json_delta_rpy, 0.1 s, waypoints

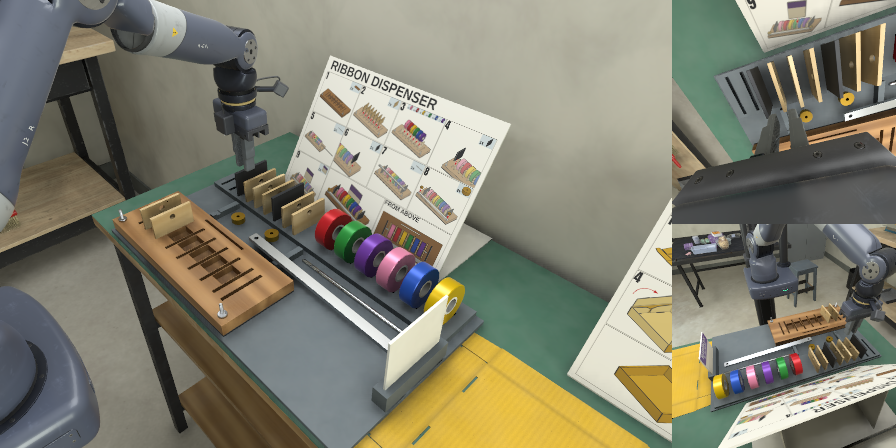R 602 197 113, -1 -1 -100, 0 -100 1, 16. Base. Camera 121 -549 637, 55 56 -61, 72 -70 1

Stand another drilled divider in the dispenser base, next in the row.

{"arm": {"position": {"x": 27.7, "y": -1.1, "z": -13.4}, "rotation": {"roll": 0.6, "pitch": -0.3, "yaw": 0.2}}, "base": {"forward": -0.2, "left": 0.0, "turn_left": 0.0}}
